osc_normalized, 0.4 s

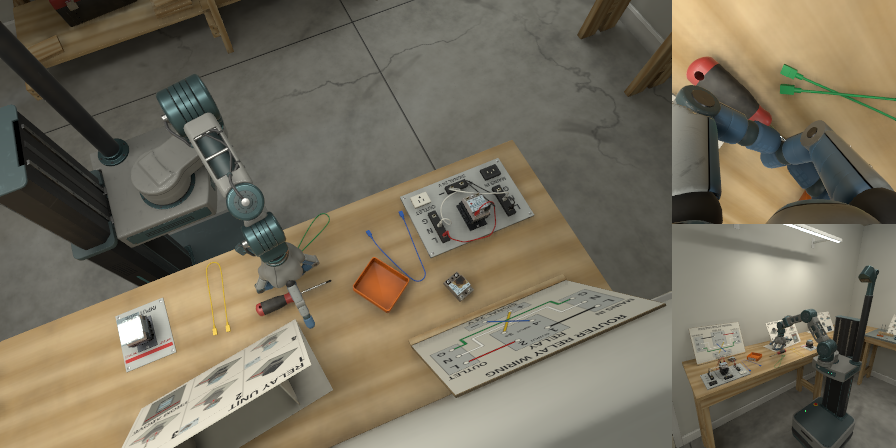R 280 -396 907, 1 -12 -99, 100 7 0, 16, tips 0 -17 128, -17 0 136, 0 17 127, -126 0 136. Base. Camera 346 -740 1996, 8 38 -92, 92 -38 -7

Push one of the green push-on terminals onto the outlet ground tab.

[-0.021, 0.049, -0.102, 0.000, 0.000, 0.000, 0.81, 0.000, 0.000, 0.000, -0.010, 0.000, -0.029, 0.000, 0.000, 0.000, 0.000, 0.000, 0.000, 0.000, 0.000, 0.000]
